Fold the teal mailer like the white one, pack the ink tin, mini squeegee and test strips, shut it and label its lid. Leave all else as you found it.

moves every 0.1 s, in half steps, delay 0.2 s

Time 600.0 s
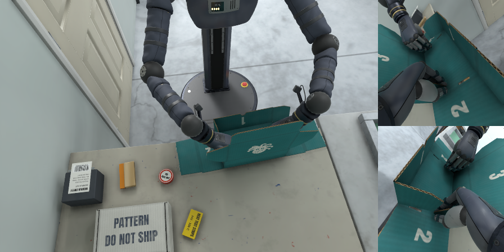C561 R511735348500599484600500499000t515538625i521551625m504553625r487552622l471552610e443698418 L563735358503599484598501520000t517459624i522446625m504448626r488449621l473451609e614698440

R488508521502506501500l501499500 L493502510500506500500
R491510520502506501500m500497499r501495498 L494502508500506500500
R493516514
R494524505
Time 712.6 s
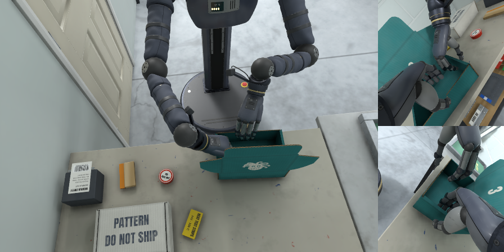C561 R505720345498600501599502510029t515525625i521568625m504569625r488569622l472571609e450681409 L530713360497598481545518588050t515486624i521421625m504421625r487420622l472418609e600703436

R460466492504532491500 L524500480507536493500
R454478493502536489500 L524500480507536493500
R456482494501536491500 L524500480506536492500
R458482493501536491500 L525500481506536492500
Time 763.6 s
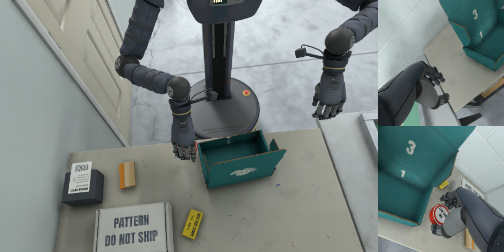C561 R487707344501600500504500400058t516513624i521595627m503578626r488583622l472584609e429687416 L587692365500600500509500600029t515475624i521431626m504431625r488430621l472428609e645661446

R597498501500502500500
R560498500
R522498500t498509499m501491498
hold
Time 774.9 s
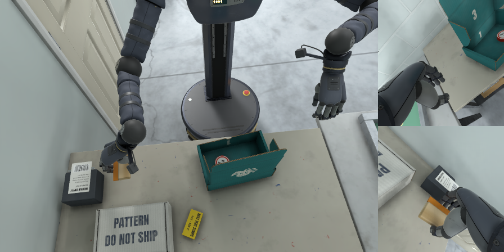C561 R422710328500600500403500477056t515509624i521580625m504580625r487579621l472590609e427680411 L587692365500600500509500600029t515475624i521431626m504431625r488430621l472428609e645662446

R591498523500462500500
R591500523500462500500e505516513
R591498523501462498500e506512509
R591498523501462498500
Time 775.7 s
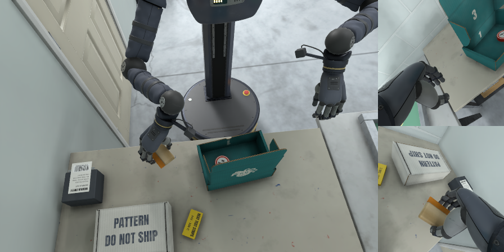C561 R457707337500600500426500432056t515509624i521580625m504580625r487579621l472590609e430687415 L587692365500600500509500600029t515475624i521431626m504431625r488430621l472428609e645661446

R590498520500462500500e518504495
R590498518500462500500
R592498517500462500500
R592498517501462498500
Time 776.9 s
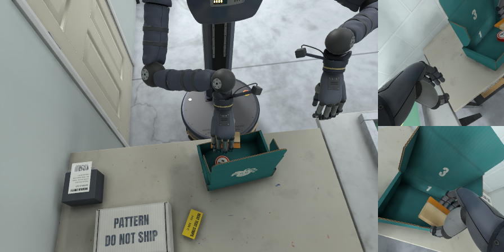C561 R516707347500600500501500400056t515509624i521580625m504580625r487579621l472590609e449688409 L587692365500600500509500600029t515475624i521431626m504431625r488430621l472428609e645662446

R554498506500478500500
R519500504
hold
R497500501
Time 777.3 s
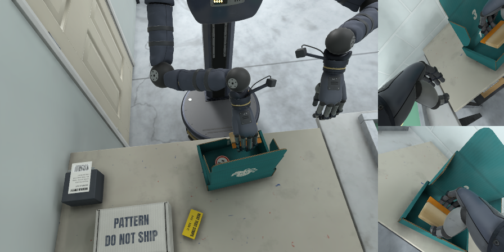C561 R531707349500600500521500402056t515509624i521580625m504580625r487579621l472590609e458687407 L588692365500600500509500600029t515475624i521431626m504431625r488430621l472428609e645662446

hold
hold
R505522479
R507546461
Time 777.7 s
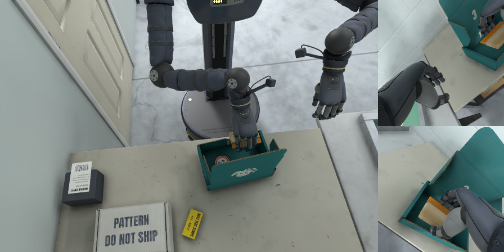C561 R531707349500600500521500402056t515509624i521580625m504580625r487579621l472590609e458687407 L588692365500600500509500600029t515475624i521431626m504431625r488430621l472428609e645662446

R507560461e506502502
R504564473e503506507
R501568484e504512512
R503568492e504516515
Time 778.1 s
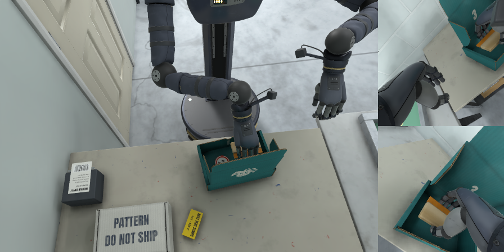C561 R532716342500600501521501402056t515509624i521580625m504580625r487579621l472590609e459687407 L588692365500600500509500600029t515475624i521431626m504431625r488430621l472428609e645662446

R502558494498500499500
R501548496
R501540498
R500530500
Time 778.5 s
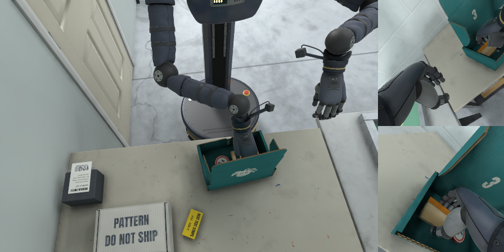C561 R532730340500600500521500402056t515509624i521580625m504580625r487579621l472590609e460690409 L588692365500600500509500600029t515475624i521431626m504431625r488430621l472428609e645662446

R499516502
hold
hold
R500502500
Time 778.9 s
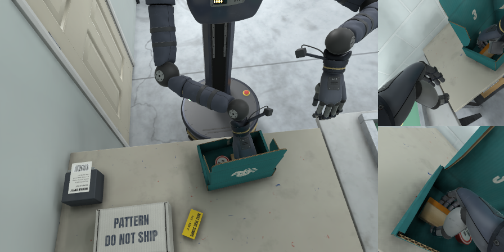C561 R533735340500600500521500402056t515509624i521580625m504580625r487579621l472590609e461692411 L588692365500600500509500600029t515475624i521431626m504431625r488430621l472428609e645662446

hold
Rt500509500i500496500m500497499r500499500
Rt500503500i500499500m500499500
Rt500499500i500501500m500501500r500501500l500501500
Rt500498500i500502500m500503500r500502500l500502499
Rt500497500i500503500m500504500r500504500l500504499
Rt500496500i500504500m500505500r500505500l500505498
Rt500489500i500515500m500516500r500514500l500508497
Rt500491500i500517499m500519500r500514500l500508496
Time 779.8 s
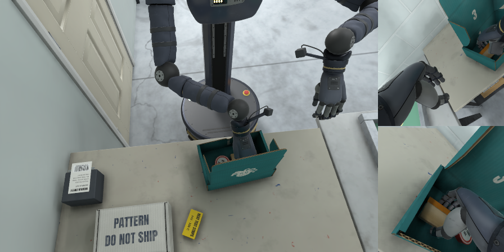C561 R533735340501600500521500402062t515505624i521583625m504583625r487583621l472593608e461692411 L587692366500600500509500600029t515475624i521431626m504431625r488430621l472428609e645662446

Ri500513499m500517499l500504498
Rt500499500i500503500m500511499l499500500
Ri500498500l499500500
Rm500496501
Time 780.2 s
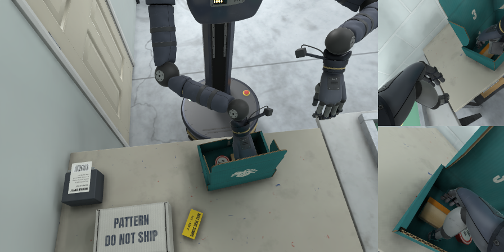C561 R533735340500600500521500402090t515497624i521600625m504603624r487597622l473597606e461692411 L588692365500600500509500600029t515475624i521431626m504431625r488430621l472428609e645662446

Rt500503501i500498501m500496501
Rt500508501i500496501m500495501
R500494500t501513501i500493501m500495501
R499468502
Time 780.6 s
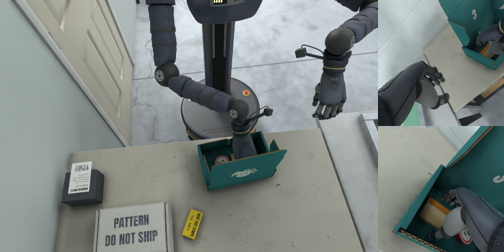C561 R533735340501600500521500402084t515500625i521596626m504601625r487597621l472596607e461692411 L588692365500600500509500600029t515475624i521431626m504431625r488430621l472428609e645662446

R499438502t500493499i500503499m500497500
R499414502
R497406508
R492408529i500502500e485480483
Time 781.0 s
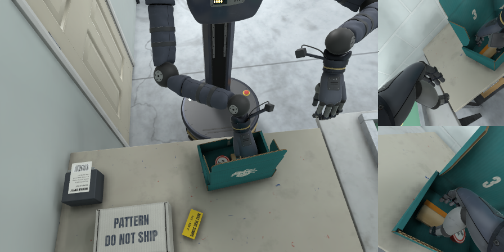C561 R532724340501600500521500402080t515501625i521595625m504597626r487597621l472596607e460689409 L587692365500600500509500600029t515475624i521431626m504431625r488430621l472428609e645662446

R480420547500498500500
R448444552502488501500
R413470545502478501500
R393486536502474501500
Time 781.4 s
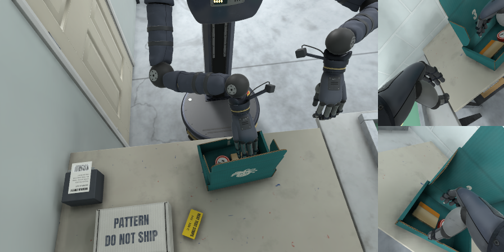C561 R528707348501600500524499403084t515497625i521597625m504597625r487597621l472596607e453687407 L588692365500600500509500600029t515475624i521431626m504431625r488430621l472428609e645662446

R388492530500472500500
R388494525500470500500
R389494524502470501500e381470547
R390492519503468499500
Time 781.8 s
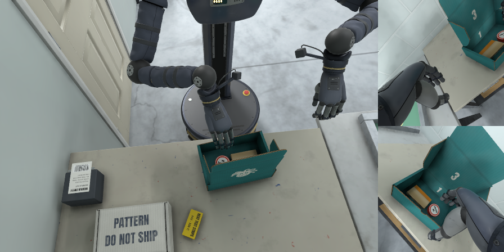C561 R505705355500600499543499410084t515497625i521597625m504597625r487597621l472596607e429686416 L587692365500600500509500600029t515475624i521431626m504431625r488430621l472428609e645662446

R392492509501466498500
R405496483500464500500
R420498457500464500500
R438498431500464500500
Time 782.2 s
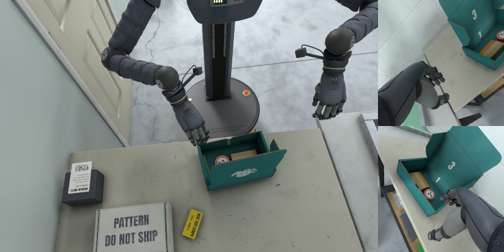C561 R485703357501600500562499421084t515497625i521597625m504597625r487597621l472596607e412680423 L587692366500600500509500600029t515475624i521431626m504431625r488430621l472428609e645662446

R452498414500462500500
R461500405500462500500
R462502404500462500500
R464500407499464502500
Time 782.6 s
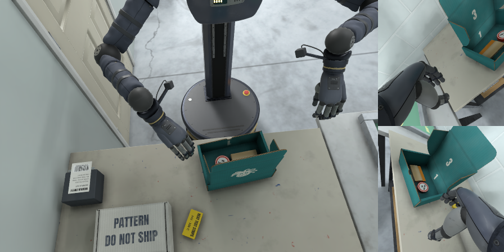C561 R472703342501600500580499441084t515497625i521597625m504597625r487597621l472596607e408673421 L588692365500600500509500600029t515475624i521431626m504431625r488430621l472428609e645662446

R466500411499466502500
R476500440499478502500
R490502476499490502500
R495502497
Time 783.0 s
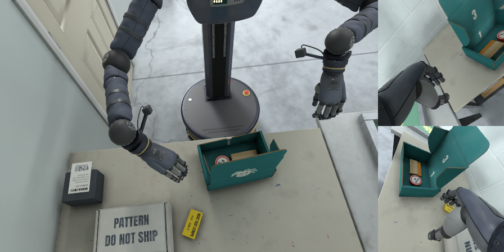C561 R465703322501600501593499464084t515497625i521597625m504597625r487597621l472596607e423665403 L588692365500600500509500600029t515475624i521431626m504431625r488430621l472428609e645662446

hold
hold
B506500500
B519500500
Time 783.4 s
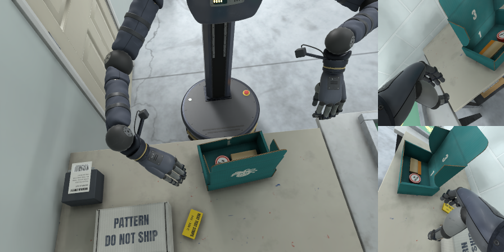C561 R464703321500600500594500465084t515497625i521597625m504597625r487597621l472596607e424665403 L587692366500600500509500600029t515475624i521431626m504431625r488430621l472428609e645662446

B535500500
B547500500
B553500500
B552500500
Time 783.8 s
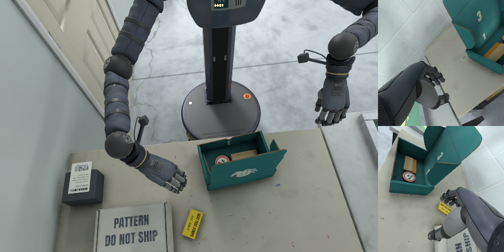C561 R465703309500600500594500465084t515497625i521597625m504597625r487597621l472596607e425665390 L588691353500600500509500600029t515475624i521431626m504431625r488430621l472428609e646662434

B545500501
B532500501
B516500500
hold
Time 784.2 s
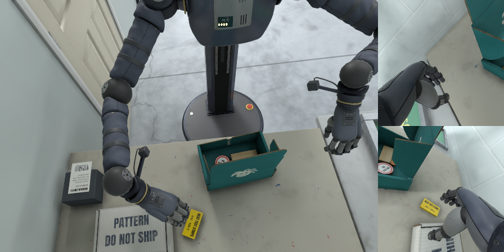C561 R467704289500600501594500465084t515497625i521597625m504597625r487597621l472596607e427665371 L590692333500600500509500600029t515475624i521431626m504431625r488430621l472428609e648662415

hold
hold
hold
hold
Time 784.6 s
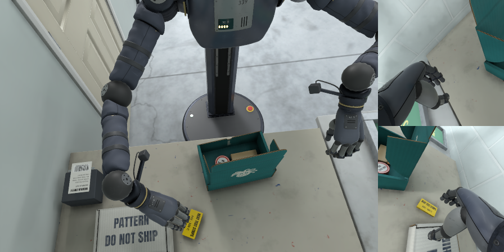C561 R467703289500600500594500465084t515497625i521597625m504597625r487597621l472596607e427665370 L590691333500600500509500600029t515475624i521431626m504431625r488430621l472428609e648662414

R528528490
R556552485500498500500
R571566481500496500500
R567562480
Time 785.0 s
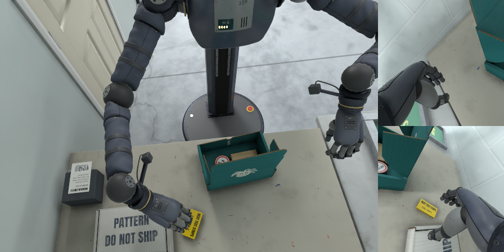C561 R472709287500600500594500465084t515497625i521597625m504597625r487597621l472596607e431667368 L590692333500600500509500600029t515475624i521431626m504431625r488430621l472428609e648662414

R542540488
hold
hold
hold
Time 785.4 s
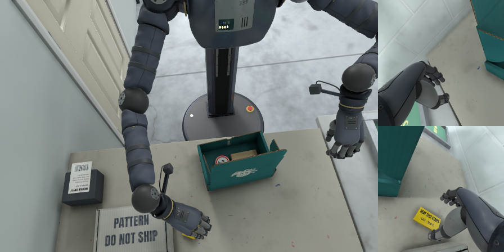C561 R482717284500600501594500466084t515497625i521597625m504597625r487597621l472596607e440668366 L590692333500600500509500600029t515475624i521431626m504431625r488430621l472428609e648662414

R500500500
hold
R501500498
hold
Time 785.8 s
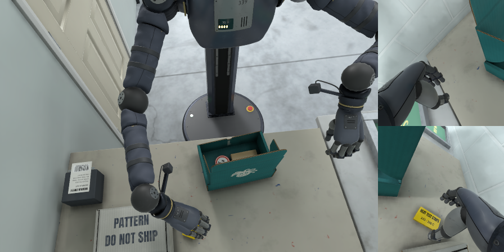C561 R482717284500600500594500466084t515497625i521597625m504597625r487597621l472596607e440668366 L590692333500600500509500600029t515475624i521431626m504431625r488430621l472428609e648662414

hold
hold
R500526500t500504500i500496500m500496500r500496500l500496502
R502554501499502502500i500495500m500495500r500495500l500495502
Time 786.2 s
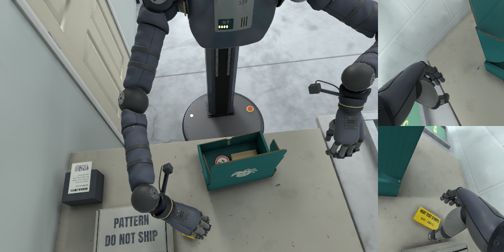C561 R482717284500600500594500466084t515497625i521597625m504597625r487597621l472596607e440668366 L590692333500600500509500600029t515475624i521431626m504431625r488430621l472428609e648662414

R501564503t500504500i500495500m500495500r500495500l500495502
R501558503t500504500i500495500m500495500r500495500l500495501
R500552500t500504500i500495500m500495500r500495500l500496500
R500548500t500504500i500495500m500495500r500495500l500496500
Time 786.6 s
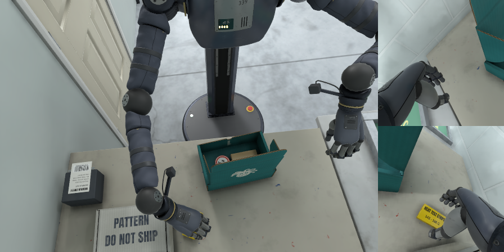C561 R482727285499600500594500465075t515502625i521591625m504591625r487592621l473590609e442671366 L590692333500600500509500600029t515475624i521431626m504431625r488430621l472428609e648662414

R500530500t500504500i500495500m500495500r500495500l500496500
Rt500504500i500495500m500495500r500495500l500495500
Rt500504500i500495500m500495500r500495500
Rt500504500i500495500m500495500r500495500l500496500
